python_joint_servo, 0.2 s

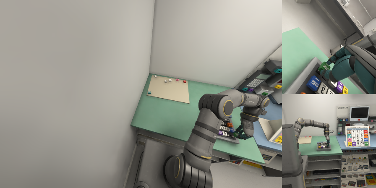R joints 4 53 -57 79 13 89 122, 323 -320 68, 1 0 -100, -100 1 -1, 7, tips 13 26 104, 13 54 105, 6 38 53. Torso joints 470. Base. Camera 14 178 638, 62 17 -77, 26 -97 0
arm.servo_j([0.074, 0.933, -0.998, 1.385, 0.224, 1.561, 2.121])
arm.gripper.move(0.007)
arm.move_thumb(0.013, 0.026, 0.104)
arm.move_index(0.013, 0.054, 0.105)
arm.move_middle(0.006, 0.038, 0.053)
torso.move(0.470)
base.move(0.000, 0.000, 0.000)

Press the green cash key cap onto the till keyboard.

arm.servo_j([0.065, 0.957, -0.996, 1.376, 0.202, 1.572, 2.122])
arm.gripper.move(0.000)
arm.move_thumb(0.016, 0.054, 0.090)
arm.move_index(0.019, 0.023, 0.090)
